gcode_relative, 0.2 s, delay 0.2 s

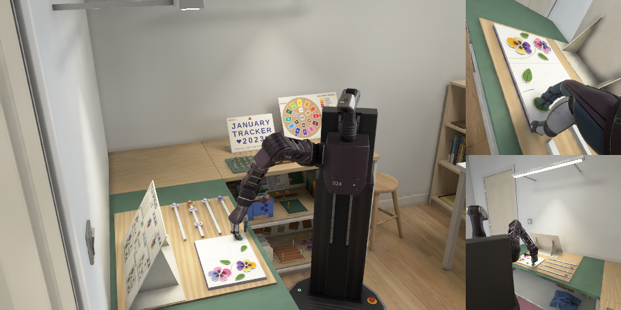R 324 -397 837, -6 9 -99, 87 -47 -10, 31, tips 13 17 104, 20 61 105, 5 61 105, -9 34 55, -18 33 49. Base. Camera 1783 -24 1819, -89 -24 -39, -25 97 -3

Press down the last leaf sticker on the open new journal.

G91 G1 X-0.2 Y-0.8 Z7.0 A0.0 B0.0 C0.0 S31.1
